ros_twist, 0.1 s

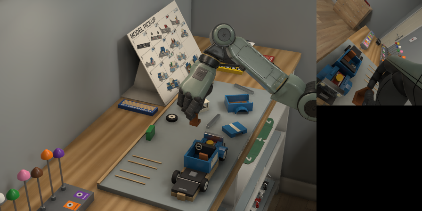R 513 238 135, 21 5 -98, -9 100 4, 0, tips 23 43 128, 25 65 131, 8 54 76, -13 51 67. Camera -189 1365 937, 51 -70 -50, -81 -59 -2

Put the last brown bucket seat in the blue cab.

twist: {linear: {x: -0.145, y: 0.234, z: 0.028}, angular: {x: 0.04, y: 0.01, z: -0.09}}
gripper: {position: 0.000}
thumb: {thumb_x: 0.000, thumb_y: 0.000, thumb_z: 0.000}
index: {index_x: 0.000, index_y: 0.000, index_z: 0.000}
middle: {middle_x: 0.000, middle_y: 0.000, middle_z: 0.000}
ring: {ring_x: 0.000, ring_y: 0.000, ring_z: 0.000}
